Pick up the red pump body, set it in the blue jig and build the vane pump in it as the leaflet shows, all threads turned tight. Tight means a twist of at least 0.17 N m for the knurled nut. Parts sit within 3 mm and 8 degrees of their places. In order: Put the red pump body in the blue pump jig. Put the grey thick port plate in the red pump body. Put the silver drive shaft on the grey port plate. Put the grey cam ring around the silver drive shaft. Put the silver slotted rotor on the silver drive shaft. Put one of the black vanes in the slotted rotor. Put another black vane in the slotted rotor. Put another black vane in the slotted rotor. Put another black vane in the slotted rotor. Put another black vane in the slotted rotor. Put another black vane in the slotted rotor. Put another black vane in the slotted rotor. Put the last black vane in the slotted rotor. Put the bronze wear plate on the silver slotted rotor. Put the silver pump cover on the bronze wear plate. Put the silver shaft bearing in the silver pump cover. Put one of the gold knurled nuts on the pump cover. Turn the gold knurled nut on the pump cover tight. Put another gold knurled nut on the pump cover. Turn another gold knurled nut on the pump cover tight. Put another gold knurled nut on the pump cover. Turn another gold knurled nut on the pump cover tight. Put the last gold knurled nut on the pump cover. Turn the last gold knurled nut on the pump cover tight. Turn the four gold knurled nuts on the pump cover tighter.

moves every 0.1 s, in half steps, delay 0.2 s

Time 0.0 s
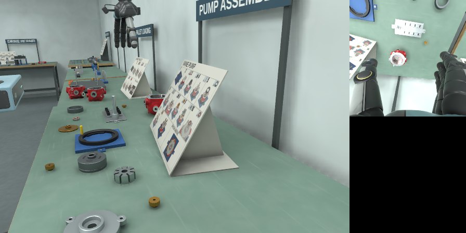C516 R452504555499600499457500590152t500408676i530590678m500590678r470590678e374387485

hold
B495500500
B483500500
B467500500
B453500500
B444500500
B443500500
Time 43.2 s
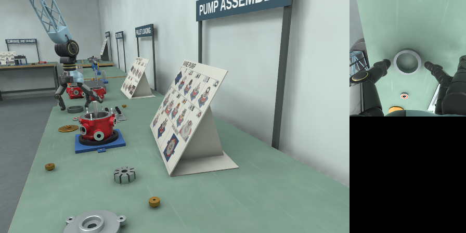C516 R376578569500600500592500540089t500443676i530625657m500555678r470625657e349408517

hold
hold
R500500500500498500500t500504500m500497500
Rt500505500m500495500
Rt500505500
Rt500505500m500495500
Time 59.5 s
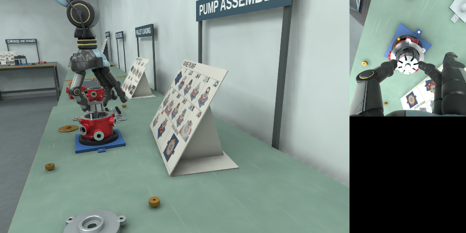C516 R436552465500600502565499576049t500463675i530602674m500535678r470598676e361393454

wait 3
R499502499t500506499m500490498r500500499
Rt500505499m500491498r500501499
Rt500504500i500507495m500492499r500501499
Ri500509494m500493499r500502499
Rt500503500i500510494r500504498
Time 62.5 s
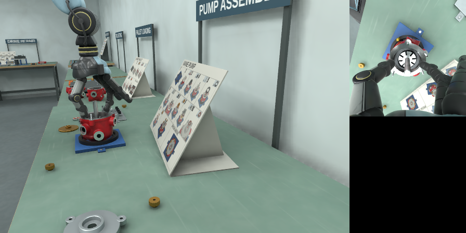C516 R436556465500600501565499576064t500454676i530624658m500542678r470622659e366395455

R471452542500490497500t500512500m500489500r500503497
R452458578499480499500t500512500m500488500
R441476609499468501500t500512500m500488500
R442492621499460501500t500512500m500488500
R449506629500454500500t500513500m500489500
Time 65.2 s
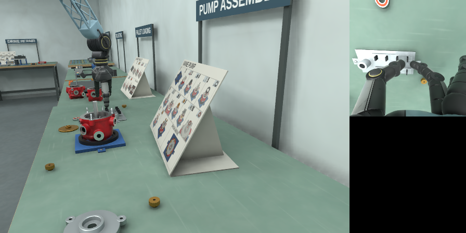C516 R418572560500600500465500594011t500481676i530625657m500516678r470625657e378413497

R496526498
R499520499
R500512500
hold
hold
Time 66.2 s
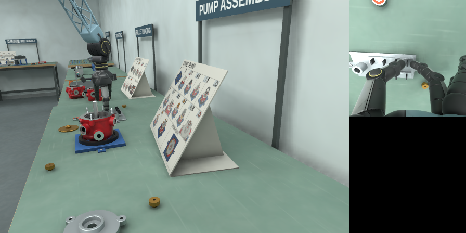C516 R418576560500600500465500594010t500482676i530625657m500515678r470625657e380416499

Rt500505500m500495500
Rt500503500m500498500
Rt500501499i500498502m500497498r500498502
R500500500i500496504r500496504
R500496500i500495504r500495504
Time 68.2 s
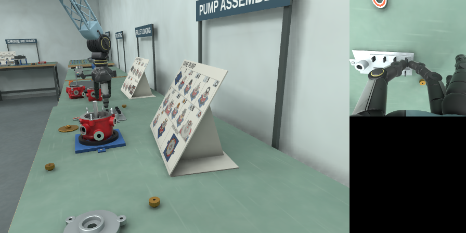C516 R417572561500600500465500594001t500486676i530619662m500511678r470618662e379414497

R498480491t500503499i500497502m500496499r500499502
R494458478500498500500i500495504r500498502
R489436446500492500500i500494504r500495504
R486430416500484500500i500495504r500497502
R486434389500478503500r500496503
R490440378501472504500t500503499i500498502r500496502e445442415
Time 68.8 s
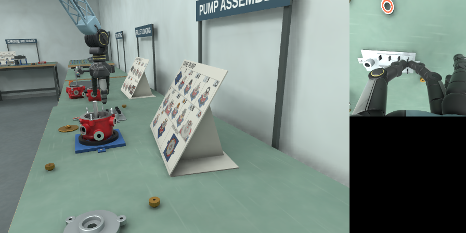C516 R416565556500600500463500593000t500487676i530615665m500510678r470616664e375409492

R496450369501470504500i500498501e431446435
R500456368500470503500e429452448
R507462367500472503500e445464442
R516468368500472503500
R522472368500472503500
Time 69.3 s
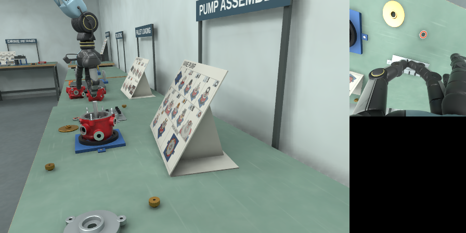C516 R414551526498600502442498581000t500487675i530610668m500510678r470610667e360394473

R527474368500472503500
R534476367500472503500
R543480362500470503500
R550484364501472501500
R555490370501474501500
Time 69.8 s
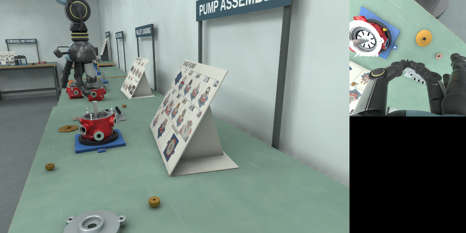C516 R419544493496600503424495564000t500488675i530610668m500510678r470610667e352389456

R555498387500480500500
R549510414
R533526447497496500500
R515544478
R504546496m500496498r500500501
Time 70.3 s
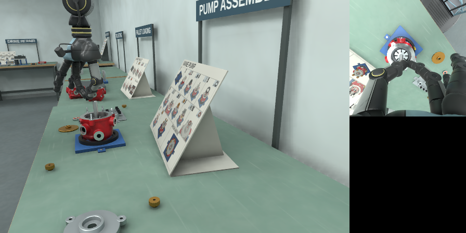C516 R431542463494600504412493548000t500488675i530610668m500509678r470610667e355391445

R499532501
R499516501m500497499
hold
hold
hold
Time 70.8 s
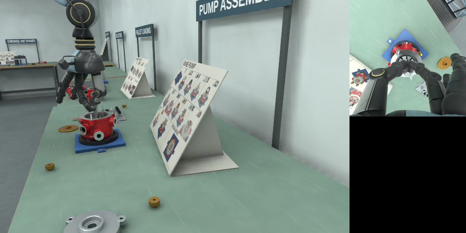C516 R433550460494600503412493547000t500488675i530610667m500509677r470611668e363394443

hold
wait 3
R501510499503500503500
R503520497504502507500
R503530497
R501532499503500503500
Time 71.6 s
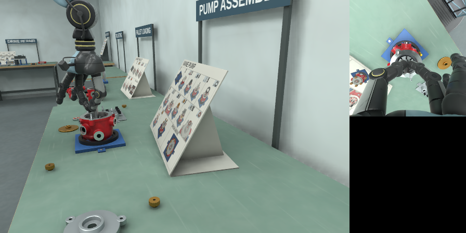C516 R433552460493600504412492547000t500488675i530610667m500509678r470610668e363394443

R499528501
R500522500500500500500
R500514500
hold
hold
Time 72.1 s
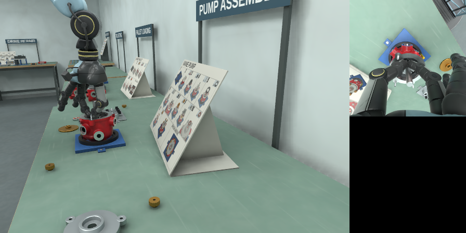C516 R434558460491599505413489548000t500488675i530610667m500509678r470610668e370398441

hold
hold
Rt500501500m500499500
Rt500499500m500501500
hold
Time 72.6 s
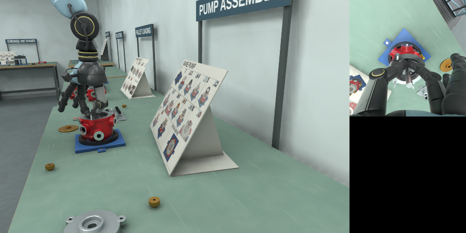C516 R433559460491599505413489548000t500488675i530610667m500509678r470610668e371398441

Rt500498500m500501500
Rt500498500m500501500
Rt500496500m500503500
Rt500494500m500504500
Rt500493501
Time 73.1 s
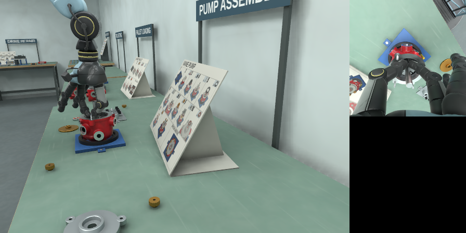C516 R433559460491599505413489548000t500487675i530610667m500511678r470610668e371398441

Rt500493501
Rt500493501
hold
Rt500493502
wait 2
R503474497
R503446497t500493503
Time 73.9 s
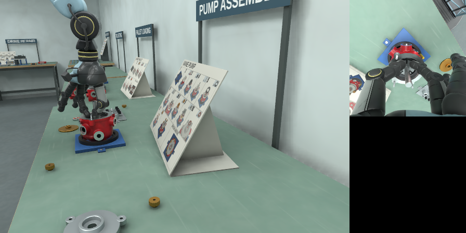C516 R433559461491599505413489548008t500483674i530610667m500514678r470610668e370398441

R500416500
R497408511t500502500i500507495m500501500r500507495
R499424549500506500500t500504499i500510493r500510492
R496452589499510501500i500510492r500511491
R496482624497518500500i500508494m500501500r500508493
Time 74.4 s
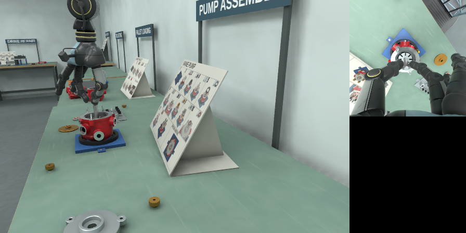C516 R433542462491599505413490548013t500478677i530613666m500515678r470613666e360393442

R494500640496526498500i500505496r500505496
R492512644497530497500r500503497
R492520644497530497500i500501499
R493528643497528497500i500501499r500501499
R492534641497528497500
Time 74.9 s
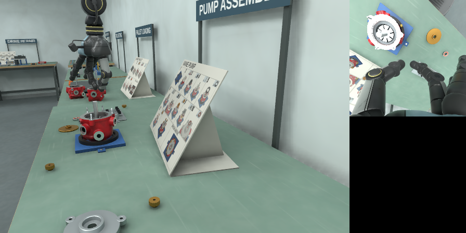C516 R432540494493600503424493565011t500481676i530624658m500516678r470623658e359392454

R492538641499530496500
R492542638499530496500
R494546637499530496500
R494552637499528496500
R493558633499528496500
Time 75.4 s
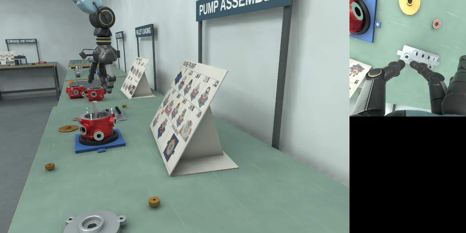C516 R431549529496600501444497583011t500481676i530624657m500516678r470625657e368399473

R493566624499528496500
R495576606502522496500
R497584583502514496500
R499572547
R500554518
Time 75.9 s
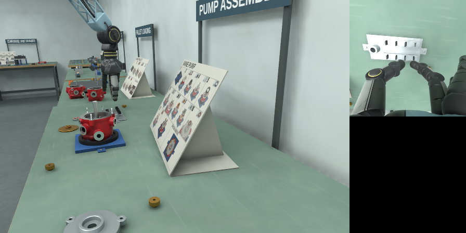C516 R430566560499600500464500593011t500481676i530625657m500516678r470625657e376412497

R501530499
R502518496
hold
hold
hold
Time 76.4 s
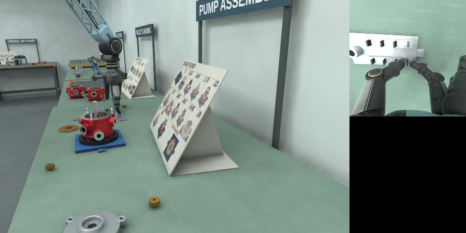C516 R430576564500600500465500594011t500481676i530624657m500516678r470625657e381420505

hold
Rt500503500m500496500
R500500500500498500500t500505500m500495500
Rm500495500
R500500500500500500500t500505500m500495500
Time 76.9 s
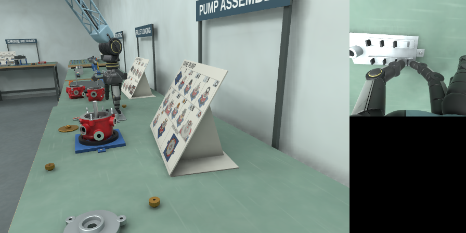C516 R430576564500600500465500594009t500482676i530624657m500514678r470625657e381420505

R499500499500502500500t500505500m500495500
Rt500501500m500499500
Ri500498502m500497498r500498502
R500500500t500500499i500496503r500496504
R500496500i500495504r500495504
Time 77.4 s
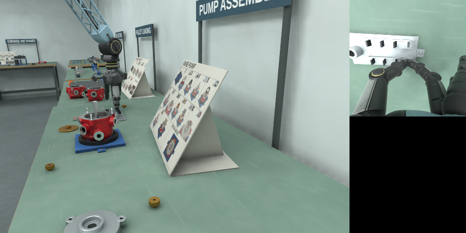C516 R430576564500600500465500594001t500486676i530624657m500511679r470625657e381420505

R500490500i500496504m500498499r500495504
R500486500
R500486500
R498490504
R497496508i500501499r500499501
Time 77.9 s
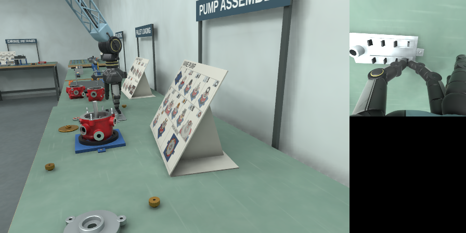C516 R430575564500600500465500594001t500485676i530620661m500510678r470619662e380419505

R498506507
R500512503
R500510500i500499500
R500502500
R500490500i500498501
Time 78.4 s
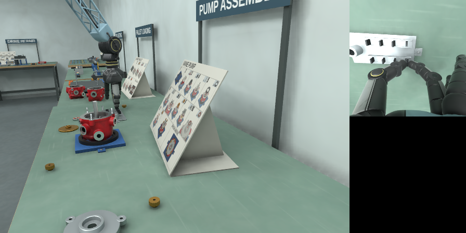C516 R429575565500600500465500594001t500485676i530620661m500510678r470618662e380419505

R500480500
R499482499
R499492499
hold
hold
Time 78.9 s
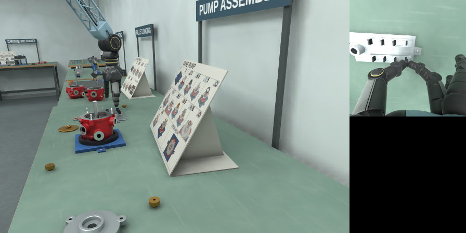C516 R429572565500600500465500594001t500485676i530618662m500510678r470618663e379418505

hold
R500480492t500503499i500498502m500497499r500498501
R501458480i500497503r500496503
R501436451i500496504r500495503
R503428419501502501500i500495504m500497499r500496503
R505430391501504501500i500497502r500497502
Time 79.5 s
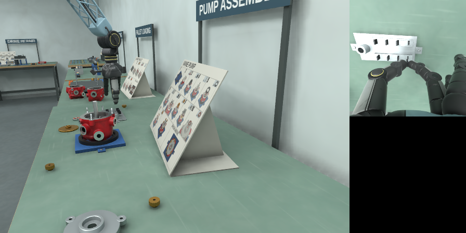C516 R429567562500600500465500594000t500486676i530617664m500510678r470615664e377415502

R504438376501504501500i500501499r500498502
R502448367501504501500i500500499
R503454363i500498501
R504460360501504501500
R505466361
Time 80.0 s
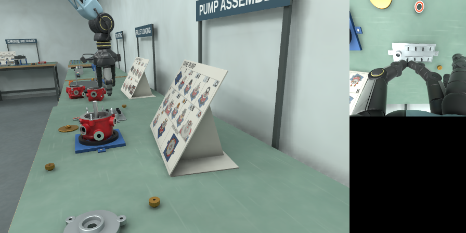C516 R430551534500600502467498595000t500486676i530613666m500510678r470612667e369401482

R504470360500504503500
R504472360
R505476359501504501500
R505480359
R504488360
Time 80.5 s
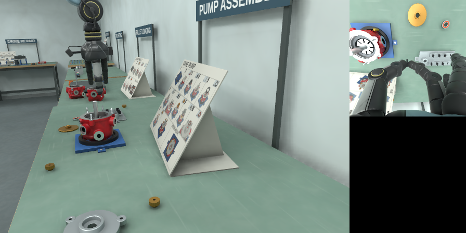C516 R430543498499600504470496595000t500486676i530611667m500510678r470611668e358392463

R503494368499502501500
R502506394
R504516424499502501500
R502534460e524510497
R501546486
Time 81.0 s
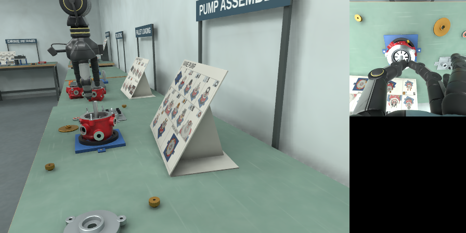C516 R430542467499600505471495596000t500486676i530611667m500510678r470611668e352389451

R499540501
R500524503
hold
R500502500
hold
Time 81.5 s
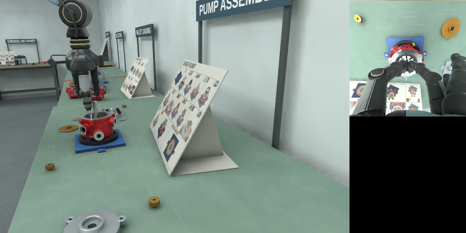C516 R430550464498600505472495596000t500486676i530611667m500510678r470611668e358392450

hold
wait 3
R501510499504500502500
R500522497507500502500
R502530496507500502500
R501532499
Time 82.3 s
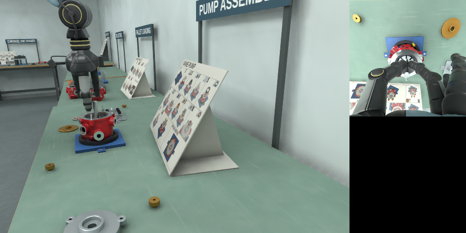C516 R431551464498600506472493596000t500486675i530611667m500510678r470611668e359392450

R499530501
R500524500i500499501m500497499
R499514499
hold
Rt500503499
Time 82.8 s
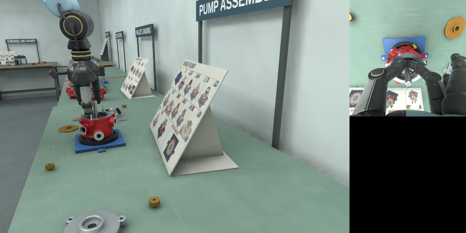C516 R431558464497600508472491596000t500487675i530611668m500509678r470611668e365395448

hold
hold
Rt500501500m500499500
Rt500499500m500499500
Rm500501500
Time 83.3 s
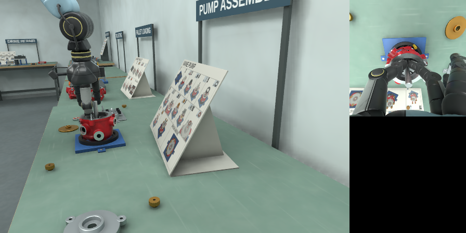C516 R431559464497600508472491596000t500487675i530610668m500509678r470611668e366395447

Rt500498500
Rm500501500
Rt500498500m500501500
Rt500496500m500504500
Rt500495500m500504499
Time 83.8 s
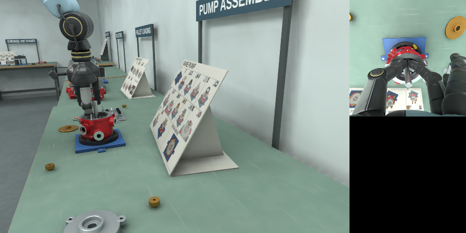C516 R431559464497600508472491596002t500485675i530610668m500511678r470611668e366395447

Rt500495500
R500500500t500495500m500501500
hold
Rt500496501
Rt500496501
Rt500496502
hold
R499496499
R499476499
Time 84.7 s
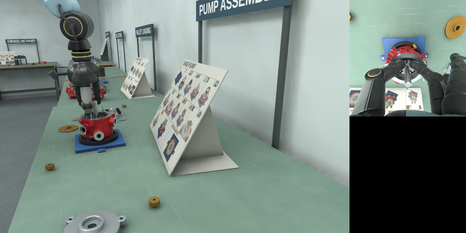C516 R431559464497600508472491596009t500482674i530610668m500514678r470611668e366395448

R497452500
R493436507t500498501i500501499r500501499
R486440520t500502500i500507495m500501500r500507495
R470460554t500503500i500511492m500502500r500510492
R454484589499498501500i500511491r500510492
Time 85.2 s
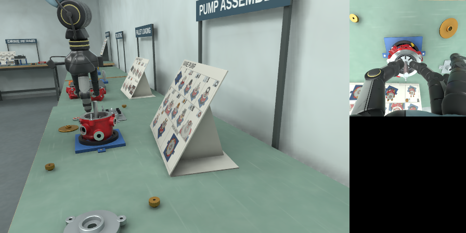C516 R430549465498600508472491596012t500479676i530611668m500514678r470611667e359392448

R448500619497496500500i500508494r500507494
R450510630497496500500i500505496r500505496
R458516634497496500500
R467522637497496500500i500501499
R478526640499496499500
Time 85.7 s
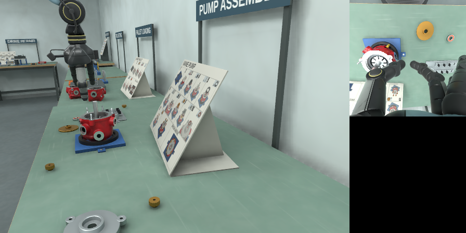C516 R419547490498600506470494595011t500482676i530624657m500516678r470624658e351389457

R485530639499496499500i500501499
R494536637497496497500i500503497
R504540636496498498500
R512548634497498500500i500503497
R518556626499496499500
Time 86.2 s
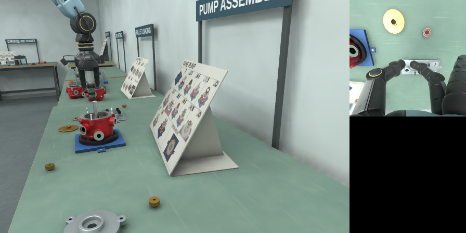C516 R415554525499600502467498594011t500482676i530623659m500516678r470625657e359394473

R523570603i500503497
R522576579500498497500
R516568542
R508550515
R501528499
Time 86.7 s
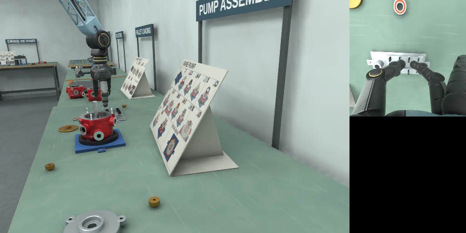C516 R420571551499600499465500594011t500482676i530622659m500516678r470625657e373409495

R502516496
R500508497
hold
hold
hold
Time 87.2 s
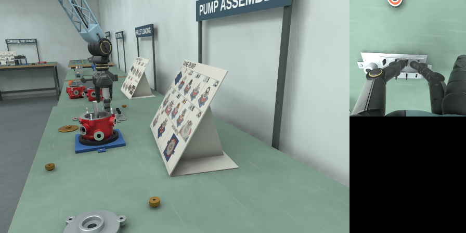C516 R421576552500600500465500594011t500482676i530622659m500516678r470625657e377414500

R501500499500498500500t500502500i500502498m500498500
Rt500505500m500495500
Rt500505500
R500500500500502500500t500505500i500503497m500495500
Rt500505500m500495500
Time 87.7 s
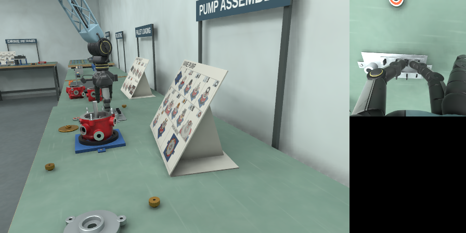C516 R421576552500600500464500593006t500484676i530621660m500514678r470625657e377414499

Rt500501500m500499500
Rt500501499i500502498m500498499r500499501
R500500500i500501499r500498502
R500496500r500497502
R500490500r500497502
R500486500
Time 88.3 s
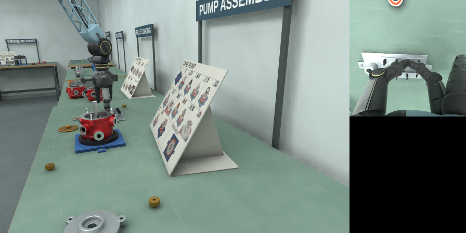C516 R421576552500600500465500594001t500487676i530620661m500511678r470624658e377413500

R499486501i500502498r500497502
R498492504e491496505
R497498508
R498506507
R498512504
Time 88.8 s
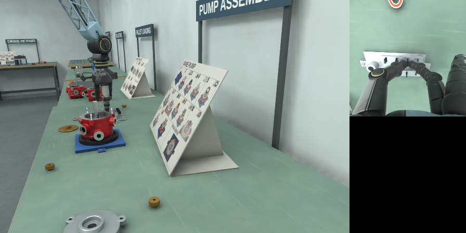C516 R421574552500600500465500594001t500487676i530618663m500511678r470619661e375412499

hold
R500502500
R499490499
R499480499
R500482500
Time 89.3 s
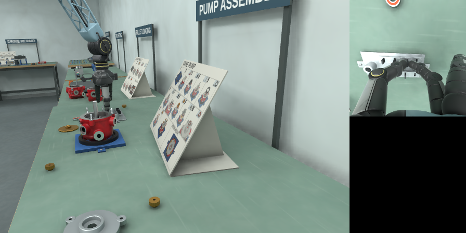C516 R420575553500600500465500594001t500487676i530617664m500511678r470618662e376413501

R500492500
hold
hold
hold
R500478494t500502499i500503497m500496498r500498502
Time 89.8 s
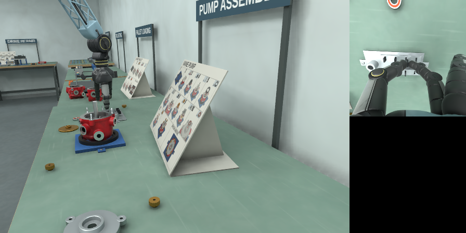C516 R420573553500600500465500594001t500487676i530617664m500511678r470618662e374411499

R502456482500504500500i500502498r500496503
R507432454501514499500t500503499i500501499m500495498r500495504
R511426423503524500500r500495504
R516426395503534500500r500496503
R517434378503540500500
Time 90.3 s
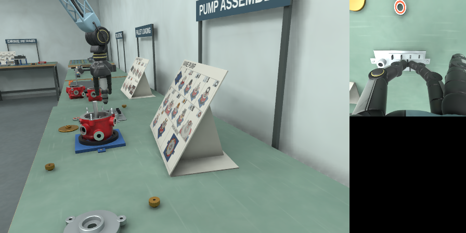C516 R421563547501600501471500596001t500487676i530614666m500511678r470614665e370407494

R517444369503542500500
R519452365503542500500
R519458362501544501500
R519464362501544501500i500503498r500499501
R518470361501542501500
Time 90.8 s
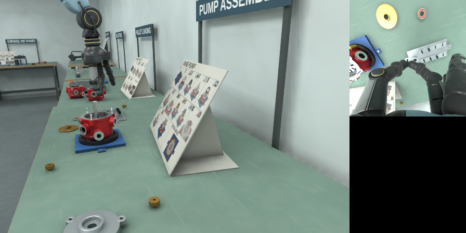C516 R425548516502600504505496600000t500487676i530614666m500511678r470611667e358394475

R518476361503542500500
R519482362503538500500
R519488371501534501500
R514502396501522501500
R510518424499512501500
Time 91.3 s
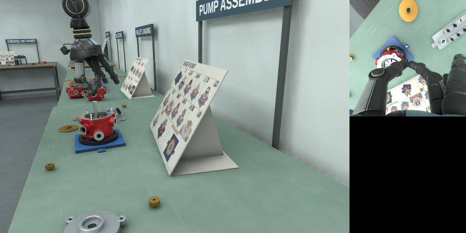C516 R429541481503600506540493591000t500487676i530616664m500511678r470611668e349388461

R505536461
R502546487
R500540500
R500524500
hold
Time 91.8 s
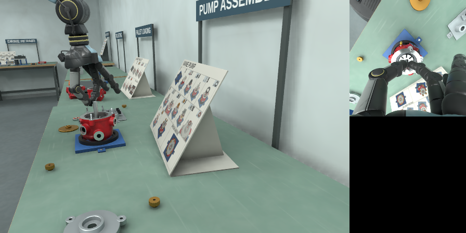C516 R431548468503600506548494588000t500487676i530617664m500511678r470610668e354390456

R500502500
hold
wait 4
R500510500
R501520499
R501530499
